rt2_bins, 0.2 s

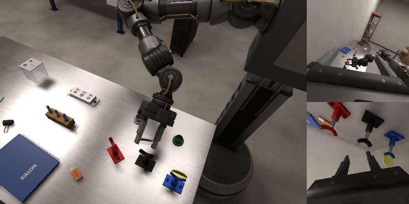R 514 -379 144, 84 4 -55, -35 81 -48, 49. L 403 -73 540, 29 -94 -15, -95 -31 10, 110. Camera 748 -281 671, -58 -22 -78, -43 90 7

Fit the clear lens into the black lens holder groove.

0 132 131 128 152 129 110 152 128 128 128 128 128 128 0
